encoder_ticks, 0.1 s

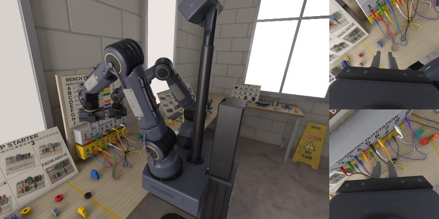R joints -62 57 -47 89 3 45 58, 521 -5 244, 31 -18 -93, -51 -86 0, 20. L joints -3 11 -1 109 -13 50 -33, 441 216 309, 20 -17 -97, -65 -76 0, 21. Torso joints 584. Base. Camera -228 684 679, 47 -82 -32, -86 -50 4
1337,2694,1514,3056,2081,2559,2703,20,2017,2172,2036,3286,1895,2614,1671,21,584,0,0,2048

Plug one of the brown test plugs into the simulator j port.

1314,2700,1462,3086,2111,2576,2760,20,2006,2175,2064,3274,1909,2646,1601,21,584,0,0,2048
